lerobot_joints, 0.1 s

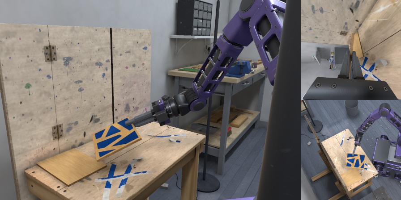R joints 14 46 24 110 -102 -52 -66, 505 261 130, 10 92 -38, 7 -38 -92, 6. Torso joints 62. Camera -289 321 436, 95 -16 -26, -16 -99 1
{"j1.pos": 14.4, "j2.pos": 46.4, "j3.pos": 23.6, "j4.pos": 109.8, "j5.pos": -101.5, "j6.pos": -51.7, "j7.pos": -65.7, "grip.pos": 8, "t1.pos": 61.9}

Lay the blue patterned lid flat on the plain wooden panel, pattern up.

{"j1.pos": 7.5, "j2.pos": 51.5, "j3.pos": 23.1, "j4.pos": 99.9, "j5.pos": -108.2, "j6.pos": -53.7, "j7.pos": -59.2, "grip.pos": 0, "t1.pos": 61.9}
